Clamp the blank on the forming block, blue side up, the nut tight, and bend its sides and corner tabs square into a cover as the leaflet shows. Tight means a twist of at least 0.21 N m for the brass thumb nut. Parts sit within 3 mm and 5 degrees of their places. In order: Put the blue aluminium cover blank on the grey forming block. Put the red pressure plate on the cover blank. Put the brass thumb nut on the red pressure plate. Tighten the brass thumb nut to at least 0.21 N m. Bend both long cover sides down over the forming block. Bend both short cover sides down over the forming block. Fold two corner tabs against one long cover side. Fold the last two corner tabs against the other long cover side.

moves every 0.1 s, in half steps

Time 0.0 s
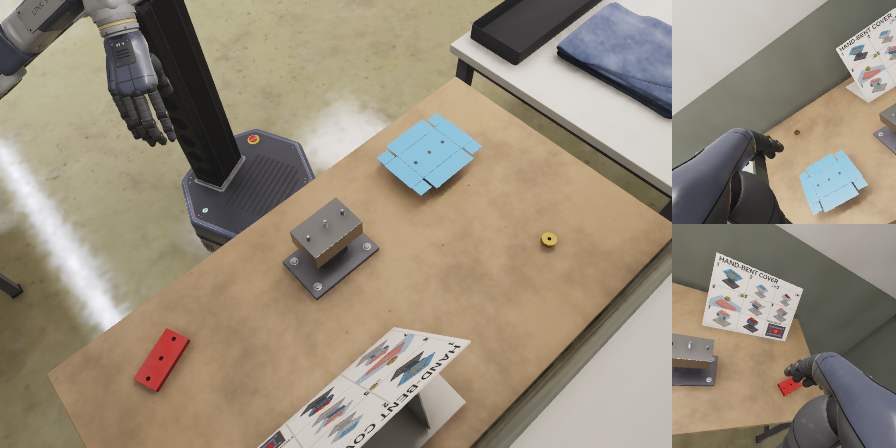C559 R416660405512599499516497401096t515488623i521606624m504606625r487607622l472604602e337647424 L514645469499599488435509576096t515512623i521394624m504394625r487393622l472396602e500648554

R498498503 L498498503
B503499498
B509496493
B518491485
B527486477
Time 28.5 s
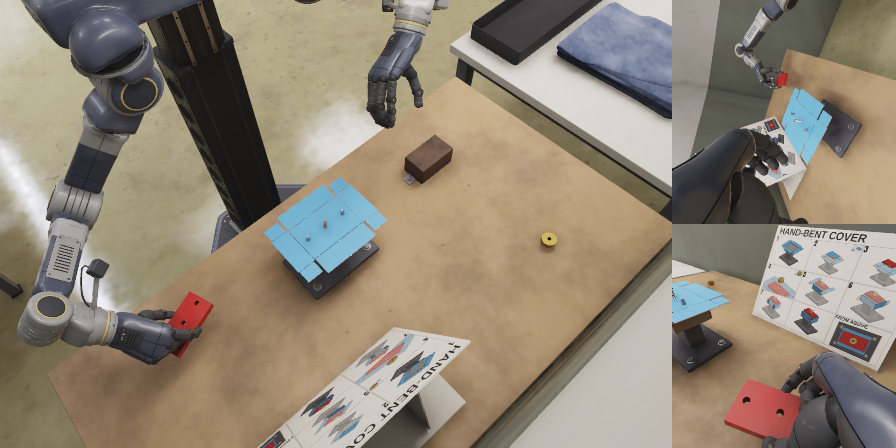C559 R411727334528584546585500447033t514513625i515577625m506545563r490541557l478542551e353709394 L518682418528585455585500553064t515493624i520414625m504413625r487414621l473411609e542684511

R586438558501512498500t505535491r500502499e516518516
R585440560501512498500e515514506
R586440558501514498500e515510496
R586440558500514500500e514504483
R588444559500514500500e516500474
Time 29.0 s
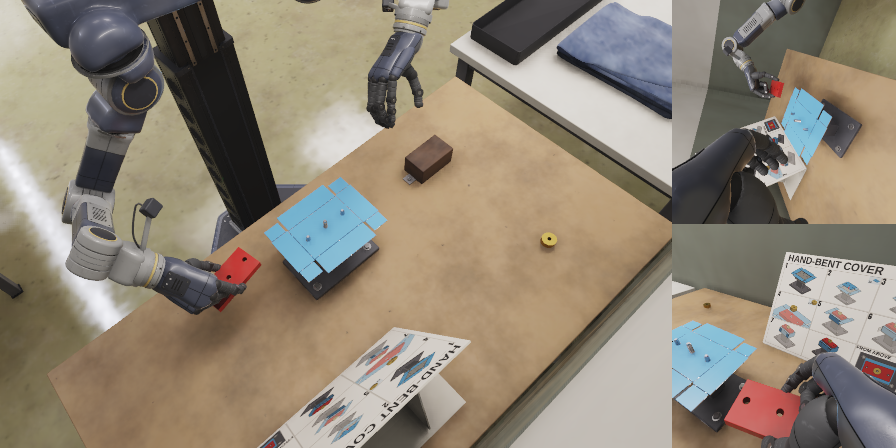C559 R437711351535584542577500436033t515513624i515577625m506545563r490543556l478542551e358712394 L518682418528585455585500553064t515493624i520414625m504413625r487414621l473411609e542684511

R591452562501514498500e521498466
R593464563501514498500e528498461
R594476564501514498500e537498458
R594486564501514498500e548500456
R594494564500514497500e559500454
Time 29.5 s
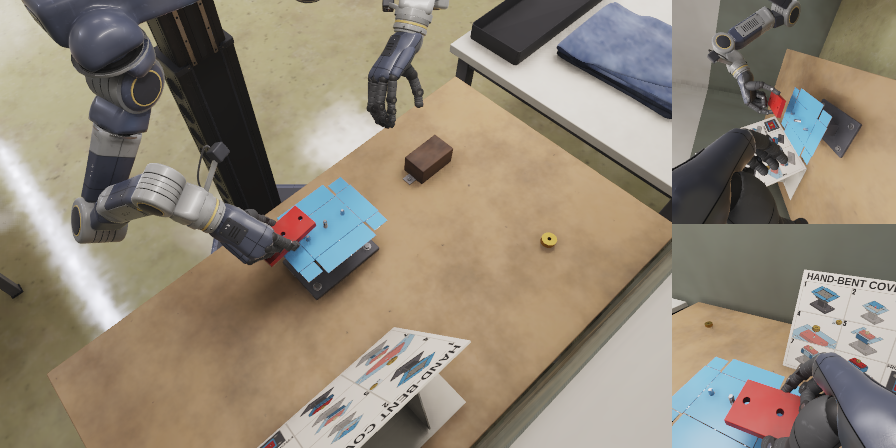C559 R461703366540584538569500427033t515513624i515577625m506545563r490543556l478542551e367712384 L518682418528585455585500553064t515493624i520414625m504413625r487414621l473411609e542684511

R585504557500512497500e559502461
R568510546
R543510530
R515504513500502500500
hold
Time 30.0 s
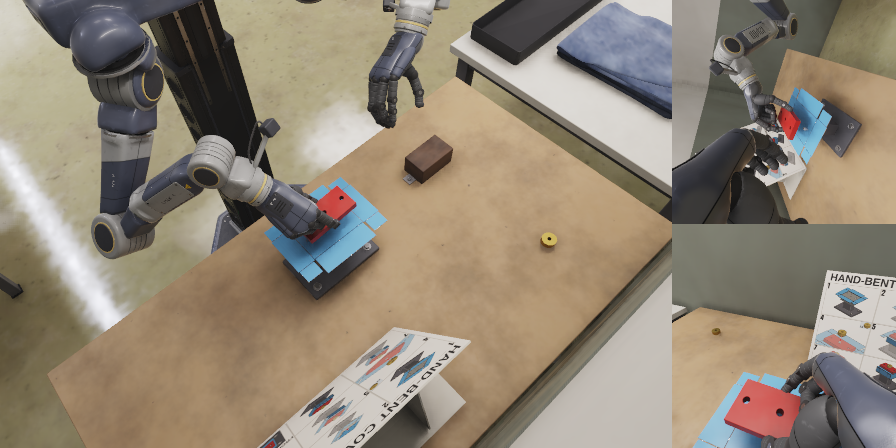C559 R480706378543583535564500423033t515513624i515577625m506545563r490543556l478542551e379713378 L518682418528585455585500553064t515493624i520414625m504413625r487414621l473411609e542684511

hold
hold
Rt506535491
hold
R497496498
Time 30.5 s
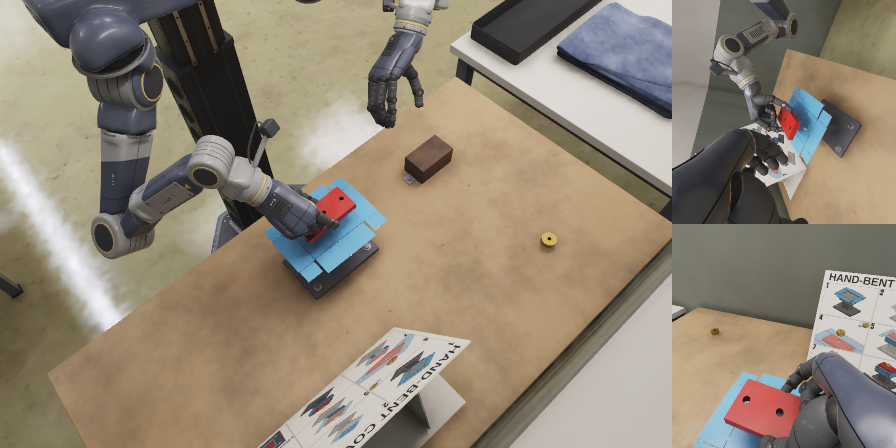C559 R479706378543583535564500423033t516513625i515577625m506545563r490543556l478542551e379713378 L518682418528585455585500553064t515493624i520414625m504413625r487414621l473411609e542684511

hold
hold
Rt503535491
hold
hold
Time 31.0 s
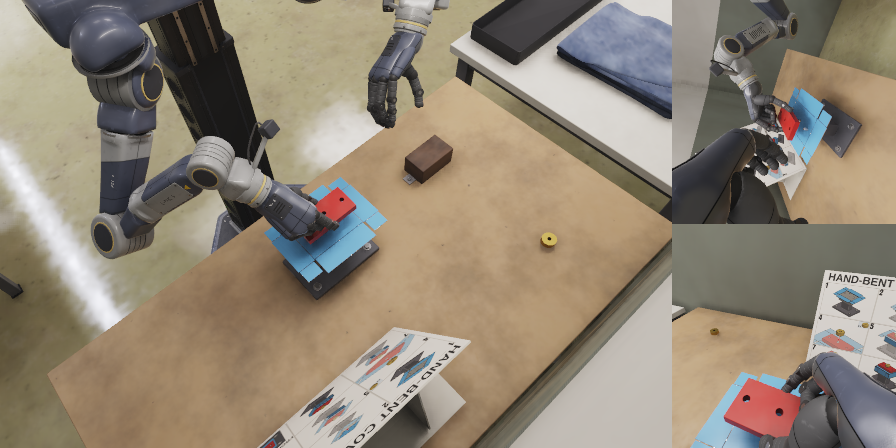C559 R479706378543583535564500423033t517513625i515577625m506545563r490543556l478542551e378713378 L518682418528585455585500553064t515493624i520414625m504413625r487414621l473411609e542684511

R498500503498498503500
R498506503494496505500
R498508503494496505500
R498506503494496505500
R498506503495496504500t502535491
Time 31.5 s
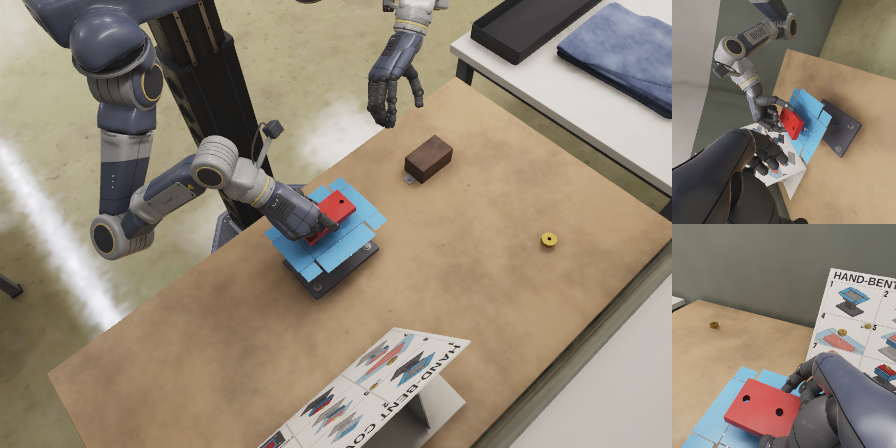C559 R479708378538586532566499425033t517513625i515577625m506545563r490543556l478542551e379712377 L518682418528585455585500553064t515493624i520414625m504413625r487414621l473411609e542684511

R496506502
R497506500499500502500
R497506500
R497506500
R497506500
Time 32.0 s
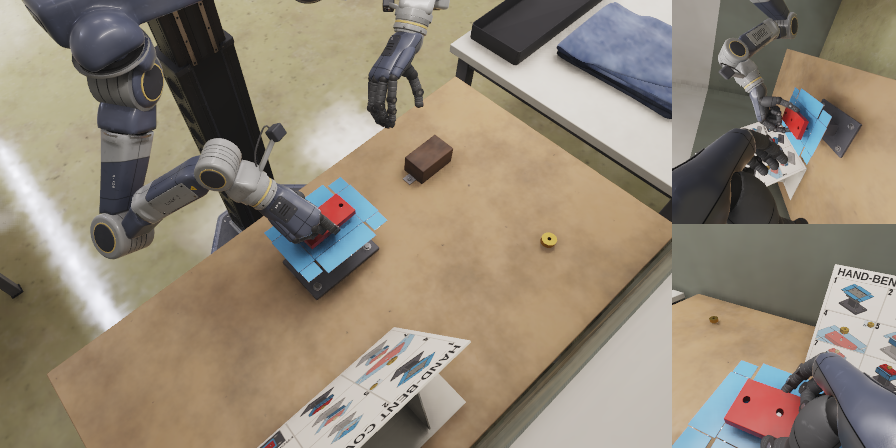C559 R479711378537587532566499425033t516513624i515577625m506545563r490543556l478542551e378713379 L518682418528585455585500553064t515493624i520414625m504413625r487414621l473411609e542684511

R496506502
R496506502
R499506502
R499508502e494504505
R496508502e493502507
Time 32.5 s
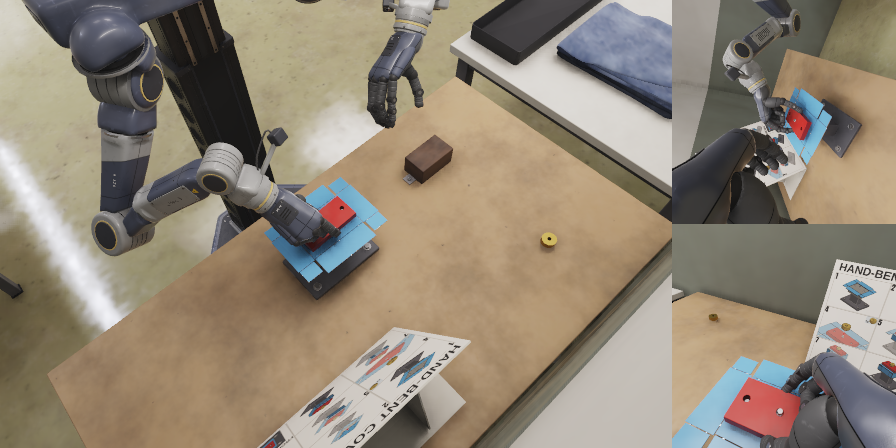C559 R479714378537587532566499425033t516513625i515577625m506545563r490543556l478542551e377715381 L518682418528585455585500553064t515493624i520414625m504413625r487414621l473411609e542684511

R496506502e493502507
R497504500e497502505
Re499502502
R497496500500500500500
hold
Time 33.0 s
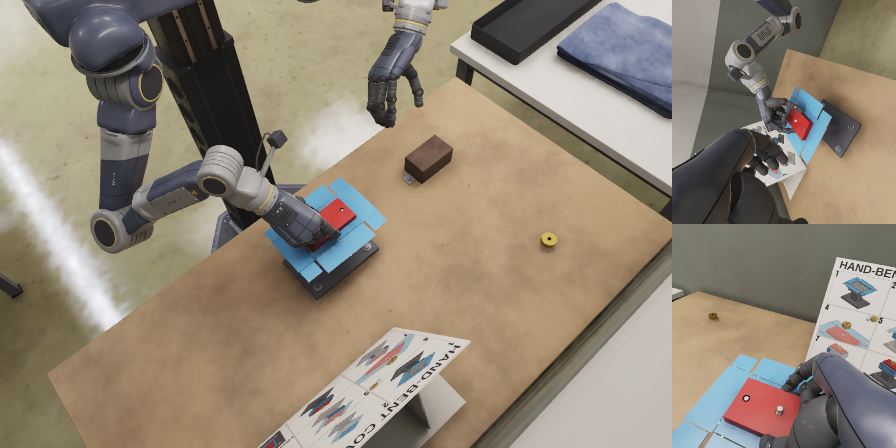C559 R479715378537587532566499425033t517513625i516577625m506545563r490543556l478542551e377715382 L518682418528585455585500553064t515493624i520414625m504413625r487414621l473411609e542684511

hold
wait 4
Rt501534491 Lt500501500i500498500m500502499
Lt500505501i499492501m500516493r500509499l500503501
Lt500512501i497488501m501534478r500528487l503524500
Lt500516499i495487499m501538463r502543464l507546483
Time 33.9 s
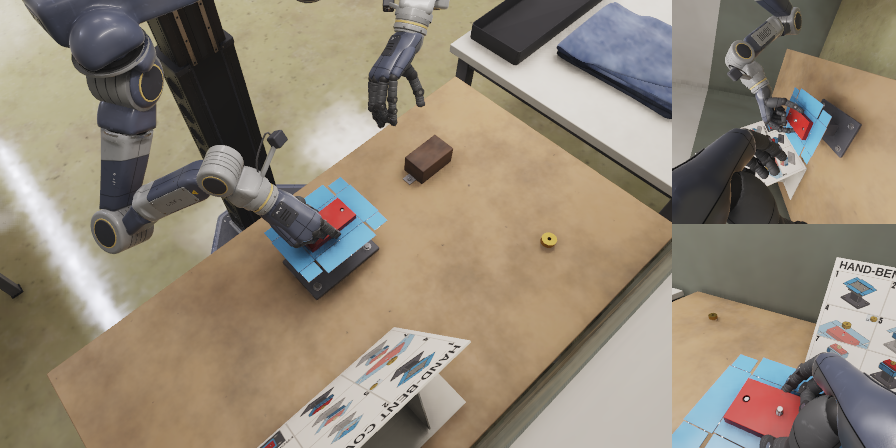C559 R479715378537587532566499425033t517513624i515577625m506545563r490543556l478542551e377715383 L518682418528585455585500553065t515499625i519406626m505431617r487425619l473418610e542684511

Lt500513498i496488498m501526461r503535451l506545459
Lm501510472r502517459l501524453
Lr501503479
Lm501500494l501498489
R499500502t500531493i503470492 Lt500495501i499502500r500500498l501499496
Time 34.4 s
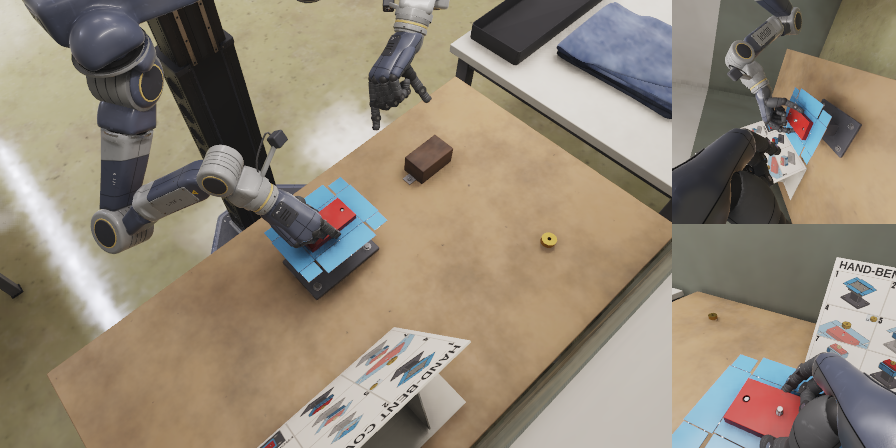C559 R479715378537587532566499425033t517513624i515577625m506545563r490543556l478542551e377715383 L518682418528585455585500553071t515512623i516395624m506456576r490460567l478461561e542684511

Rt500514498i501486498 L521512488501482506500t500489501i499510501
R498498503t501500500i500501500 L554530472501460513500t500486501i500512501
R499496502t500498500i500502500 L574542461499448519500t500487500i500510500
Rt500497500i500502500 L578544459499444519500t500496500i500503500
R496476499497498500500t501497500i501503500 L576542461502442518500t500489500i500510500m500500499r500500499l500500499e496514492
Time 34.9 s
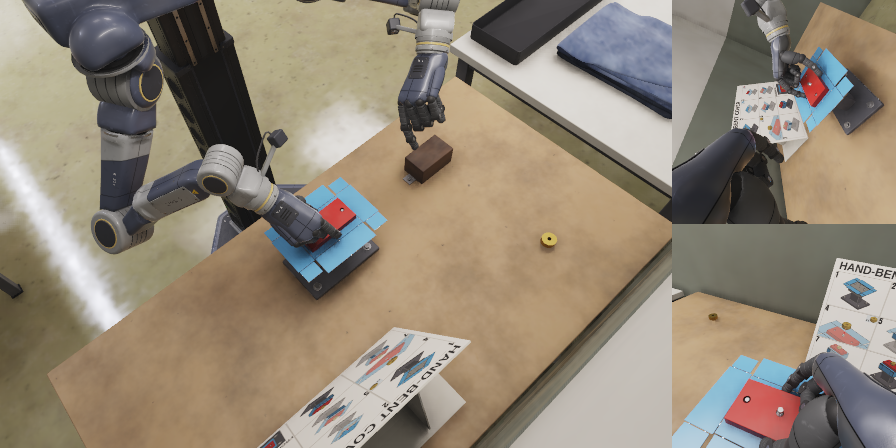C559 R479715378537587532566499425037t516510624i515580625m506545563r490543556l478542551e377715382 L533691411531589466561509579048t515496624i515409626m507456574r490460566l479460559e539689510

R491450499496496499500t500493500i501507500m500499504r500499502l500499501 L576542461502442518500t500497500i500504500m499500500r500500501l500501500e499510484
R480442491486482500500t499496500i500506500m500500506r500498506l500498505 L579542460499442519500i500503500r500500501e499512477
R463446479473464500500t499498500m500500506r500499504l500498504 L579542460499442519500r500500501l500500501
R452456471466456500500t499501500m500500506r500498506l500500505 L578542459500442517500
R447466470463452501500m500499505r500499505l501499504 L578542459500444517500
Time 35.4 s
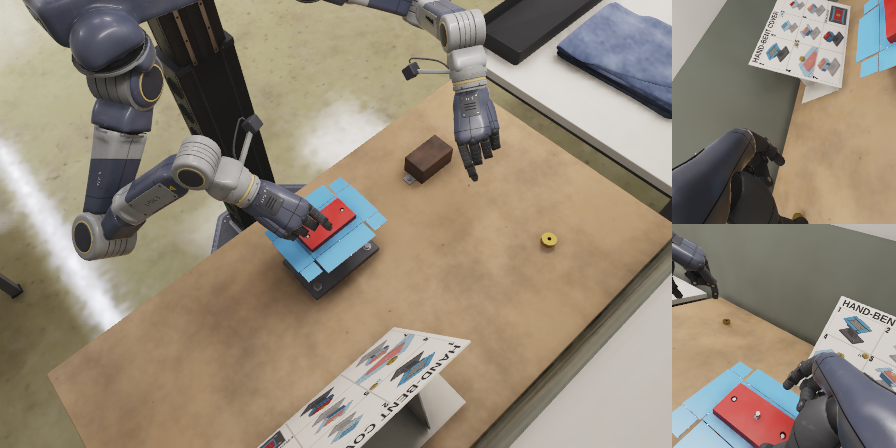C559 R474703374532592524579488440045t516506624i515587625m506544569r490542560l478540555e372706373 L552702402528594482514514598042t515492624i515413626m506456574r490460566l479461560e539692503

R447472470463452501500t499501500m500499504l501499504 L579542460500444517500m501500500
R450472470463452501500 L581542462500442517500
R450472470460450501500t500501500r500500501 L580542459500442517500e507492441
R447474470460450501500 L582542460500442517500e508486437
R447476470461450500500 L581542462500442517500e505482430
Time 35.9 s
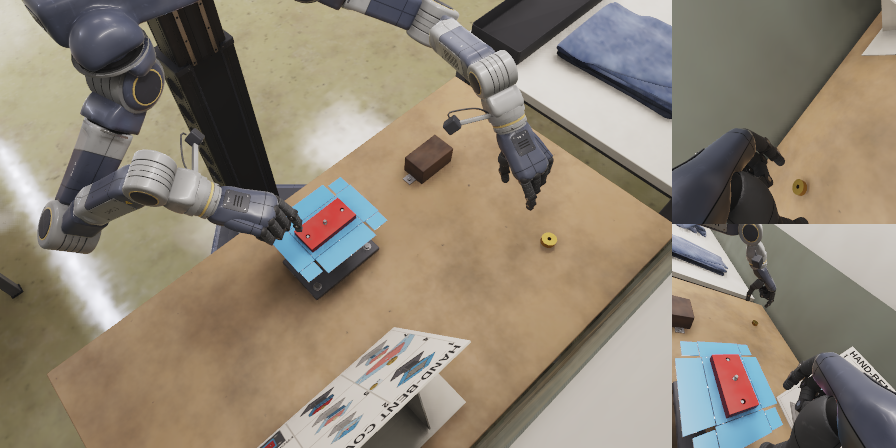C559 R458694364525597500597475493043t515507624i515587625m506543574r490540566l479539559e359698373 L576716390515599497455510589043t515493624i515413626m507456574r490460566l478461560e541691488

R447476470463452501500 L581542462498442516500e501478422
R446474472462452502500 L574548464498446516500e495478421
R446474472460450501500 L566558468500452514500e490478420
R447476470460450501500 L547562479499466509500
R447476470462452502500 L524558490498484503500
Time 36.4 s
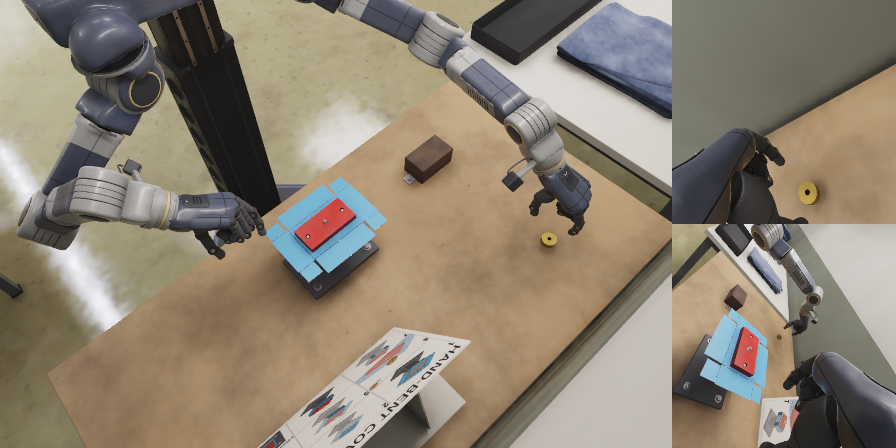C559 R444688354530592477588483545043t515507624i515587625m506543574r490540566l479539559e353693374 L594731381500600501420500560043t515493624i515413626m507456574r490460566l478461560e540686469

R446474472462452502500 L507540497499494502500
R446476472460452501500 L500516503
R462484481473466500500
R486492492489486502500
R498498499
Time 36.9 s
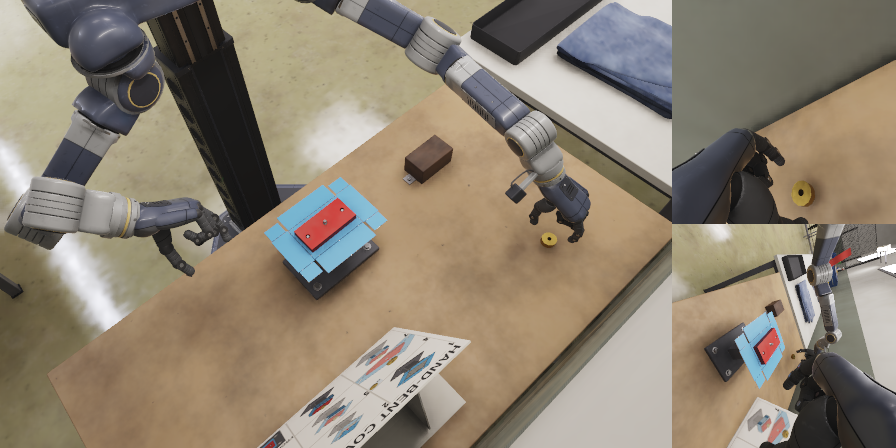C559 R434682348540585464567500574043t515507624i515587625m506543574r490540566l479539559e351689373 L595736381499600500419499558043t515493624i515413626m507456574r490460566l478461560e538687467

hold
R500500503500500500500 L499498502
hold
hold
L499496502
hold
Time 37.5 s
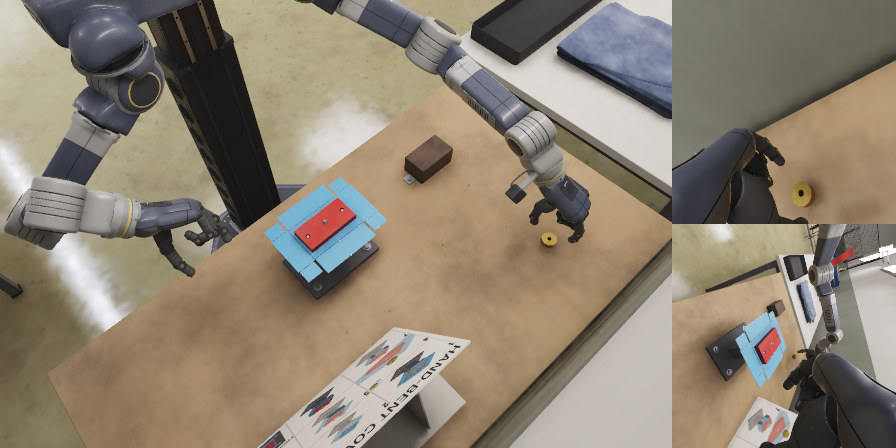C559 R434683348539585464567500574043t515507624i515587625m506543574r490540566l479539559e352689373 L595736381500600500419500558043t515493624i515413626m507456574r490460566l478461560e538687467

hold
L500514503498500499500t500499500
L502532504t500490500i500508500
L504538505i500510500
L503534502t500499500i500499500
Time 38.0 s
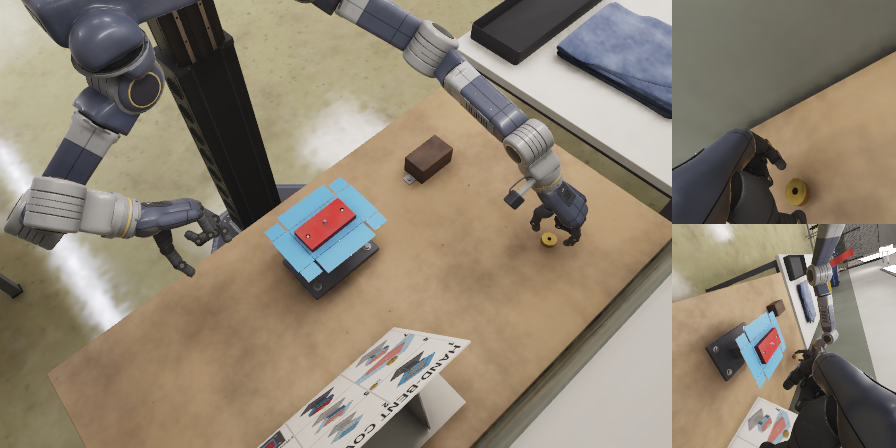C559 R434683348539585464567500574043t515507624i515587625m506543574r490540566l479539559e352689373 L596742381500600500419500558031t515485624i515421626m507456574r490460566l478461560e537689466

L500532503t500491499i501508499m500500499r500500498l500500499
L499528502t500499500i500503500m499500500r500500499
L499516502t501494499i501508499
Lt502483497i502519496m500500497r500499498l501500498
L499498504501498498500t500501500i500499500m500500501r500500501l501500501
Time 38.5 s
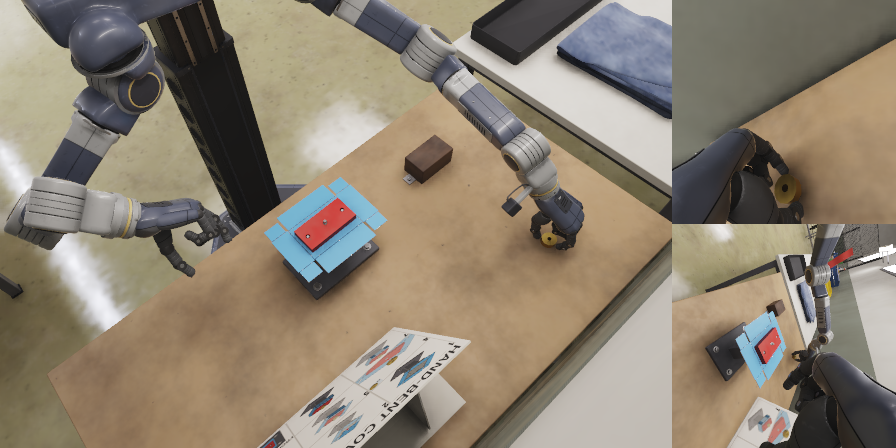C559 R434683348539585464567500574043t515507624i515587625m506543574r490540566l479539559e352689373 L596747381500600500419500558015t516475623i516432624m506456572r490460564l479461558e536690465

Lm500500501
Lt499509501i499490501m500500502
Lt499504500i499496500
Lt500501500
Li500501500
L500500503i500501500
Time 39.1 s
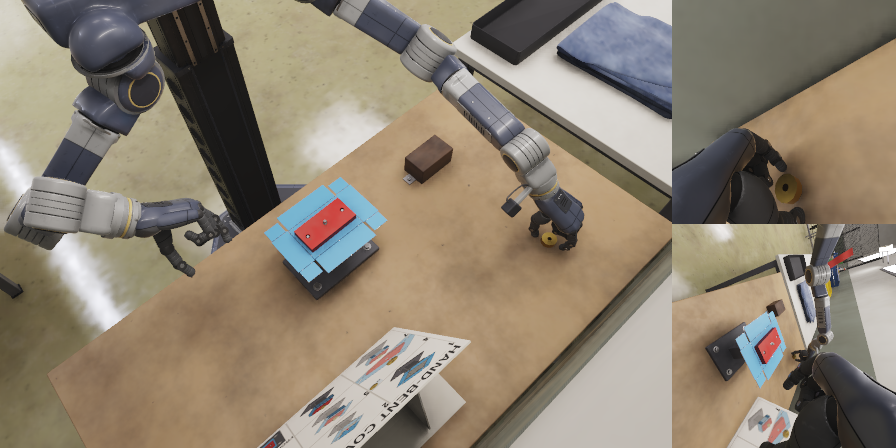C559 R434683348539585464567500574043t515507624i515587625m506543574r490540566l479539559e352689373 L596747381501600500418500558028t515483624i515423625m506456574r490460566l479461560e536690465

hold
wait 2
Lt500495500i500505500
hold
Li500505500
Lt500496500i500505500
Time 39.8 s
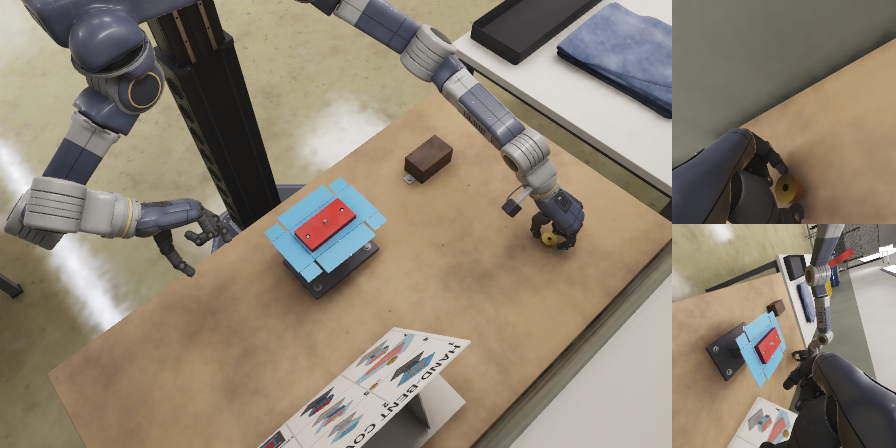C559 R434683348539585464567500574043t515507624i515587625m506543574r490540566l479539559e352689373 L596747381501600500418500558021t515478624i515428625m506456574r490460566l479461560e536690465

Li500505500
Lt500497500i500505500
Lt500496500i500505500
Lt500501500i500501500
Lt500489498i501512497m500500499r500500498l500500499
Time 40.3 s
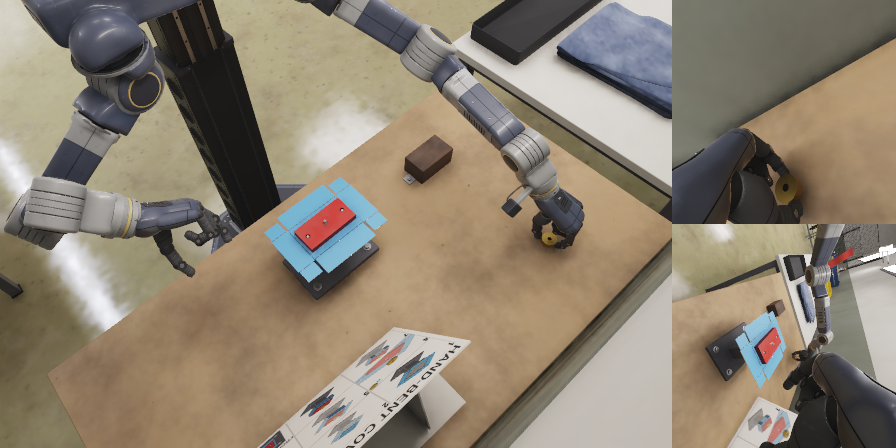C559 R434683348539585464567500574043t515507624i515587625m506543574r490540566l479539559e352689373 L596747381501600500418500558017t515476624i515432626m506456574r490460566l479461560e536690465

Lt502477493i504523492m500500497r500500497l500500497
Lt503468488i505530487
Lm500500497r500500497l501500497
Lt504469489i504531487m500500497r500500497l501499497
Lm500500497r500500497
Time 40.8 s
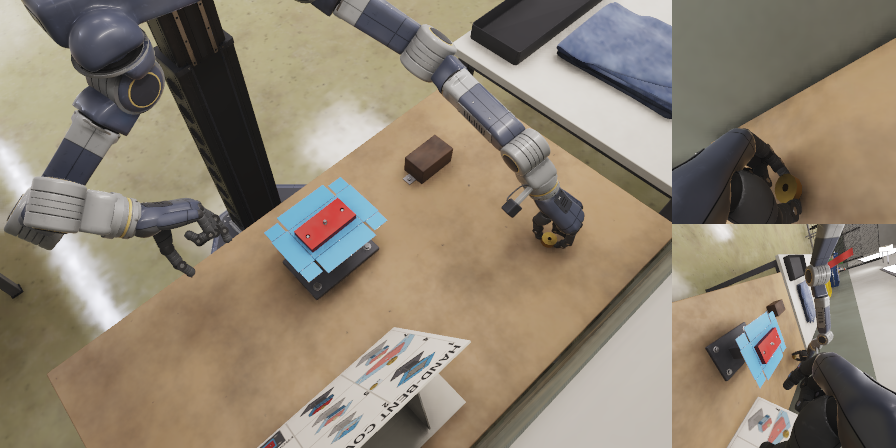C559 R434683348539585464567500574043t515507624i515587625m506543574r490540566l479539559e352689373 L596748381501600500418500558014t515474624i515435625m506456570r490460562l479460555e536690465

Lt504469488m500500497r500500497l500500498
Li505530487m500500497r500500497l500500498
hold
L496482502m500500497r500499498l500499498
L490452503500502500500
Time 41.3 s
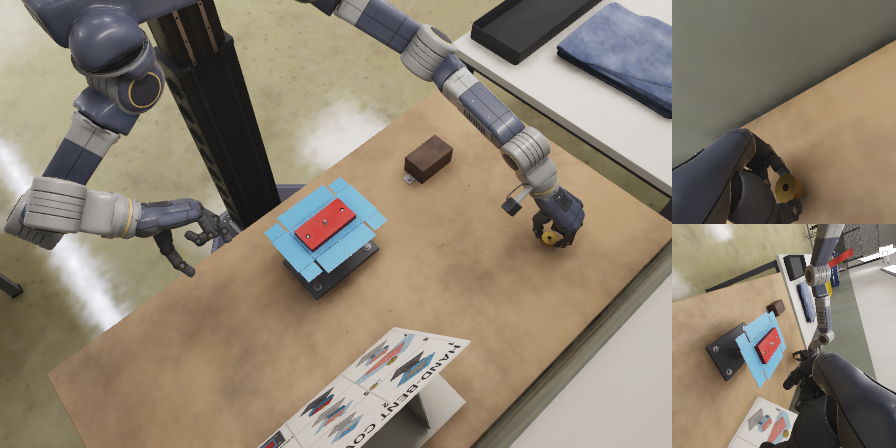C559 R434683348539585464567500574043t515507624i515587625m506543574r490540566l479539559e352689373 L596745381501600500418500558013t515474624i516434625m506456565r490460558l479459552e536690465

L469430503500504500500e517488522
L436430501503508502500m500499498r499499499l500499499
L410440503505510503500
L396448502508512503500
L388454502508514503500r500499499
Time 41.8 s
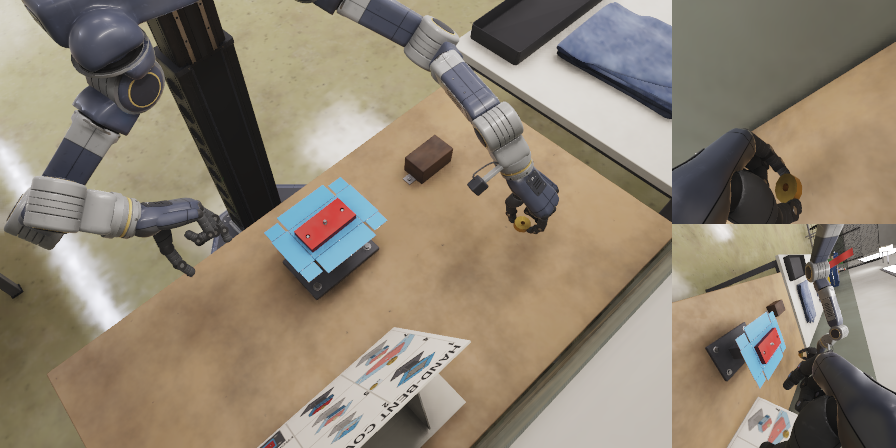C559 R434683348539585464567500574043t515507624i515587625m506543574r490540566l479539559e352689373 L575728381500600504424497565014t515474624i516434625m506455563r490459557l478458551e538690472

L387456501508514506500e500498500
L388454502508514506500e501492491
L390452500508514503500e500490483
L388454502508512503500e498488474
L388454502508512506500e497486466
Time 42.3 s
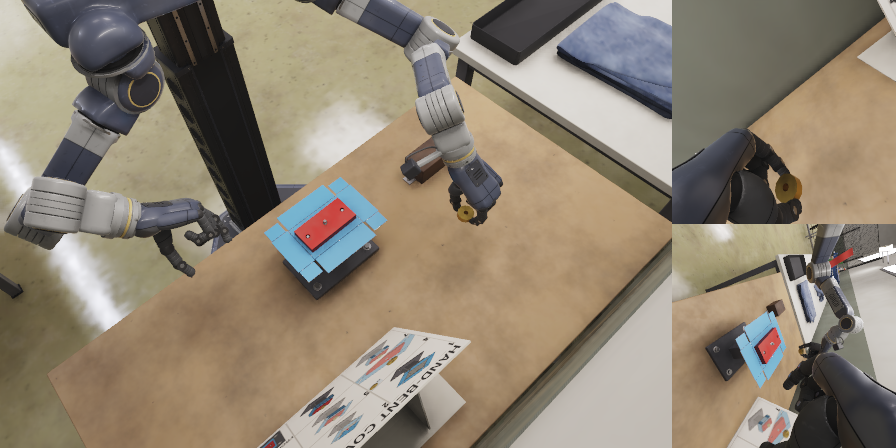C559 R434683348539585464567500574043t515507624i515587625m506543574r490540566l479539559e352689373 L545716382498599510432491573014t515474624i516434625m506455563r490458556l478458551e538689470

L388454502508514506500e494484459
L388454499507514505500e491480454
L385460500505516503500e486482451
L384466499500516503500e483490454
L384476499494518501500e480498459
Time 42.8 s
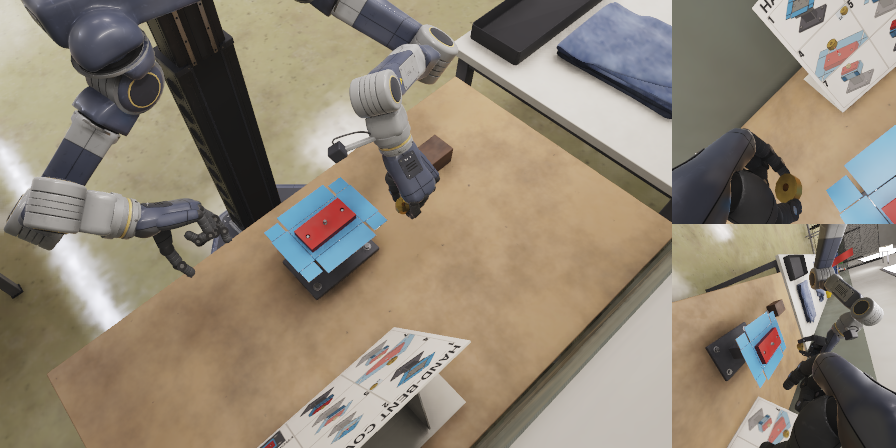C559 R434683347539585464567500574043t515507624i515587625m506543574r490540566l479539559e352689373 L514706381497599513443488581014t515474624i516434625m506455563r490458556l478458551e535686459

L382486497488520499500e475508466
L382494497485520497500e471510465
L385502497482520497500e469514468
L397508496487516498500e469512468
L416516497493508500500e470508469
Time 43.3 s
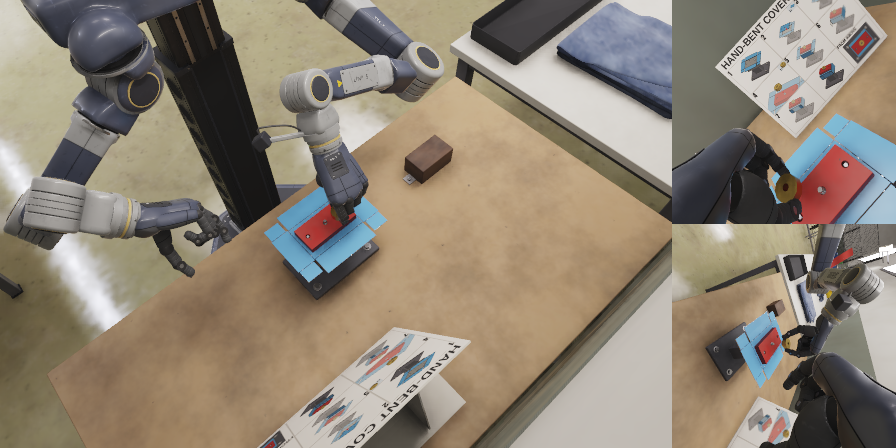C559 R434683348539585464567500574043t515507624i515587625m506543574r490540566l479539559e352689373 L484706379502600501458500591014t515474624i516434625m506455563r490458556l478458551e528688450

L446514501497504500500
L476506503
hold
hold
hold
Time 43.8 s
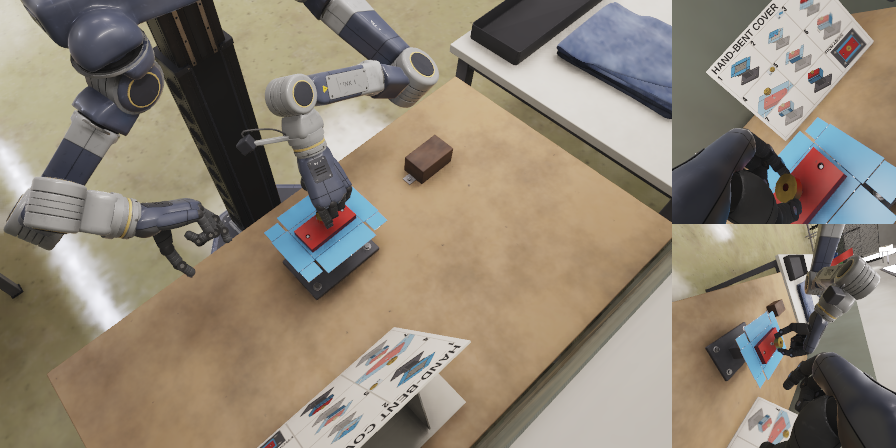C559 R434683348539585464567500574043t515507624i515587625m506543574r490540566l479539559e352689373 L479708379501600500459500591014t515474624i516434625m506455563r490458556l478458551e525689447

hold
Lt505469488r500499499
L499502502
L499506502
L500506503
L500504503
